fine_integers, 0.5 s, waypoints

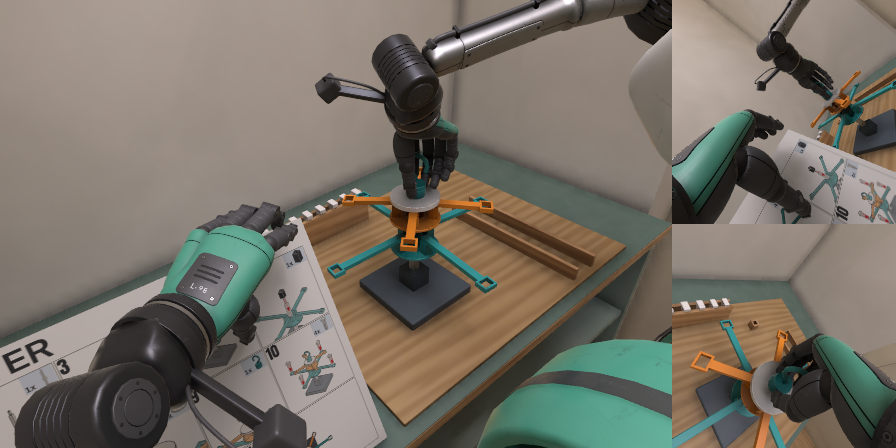R 491 -38 228, -1 1 -100, 53 -85 -1, 21, tips 14 29 123, 21 65 125, 4 65 126, -12 59 122, -27 61 109. L 406 251 266, 54 -39 -74, -34 70 -62, 96, tips 15 12 123, 21 -106 124, 4 -106 125, -13 -107 122, -28 -104 102. Base. Camera 75 360 565, 70 -43 -57, -57 -82 -9
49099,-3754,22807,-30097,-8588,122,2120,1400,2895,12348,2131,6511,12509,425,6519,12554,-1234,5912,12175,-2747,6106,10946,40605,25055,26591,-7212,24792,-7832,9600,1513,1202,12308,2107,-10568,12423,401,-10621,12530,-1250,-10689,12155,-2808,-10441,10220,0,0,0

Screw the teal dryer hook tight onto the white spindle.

49087,-4001,22944,-31101,4220,71,419,2108,5685,11305,2046,4886,11935,460,5450,12126,-1235,5974,12176,-2736,6175,10948,40578,25021,26633,-7204,24788,-7839,9600,1513,1199,12309,2107,-10566,12423,401,-10620,12530,-1250,-10690,12154,-2808,-10441,10220,-8,2,0
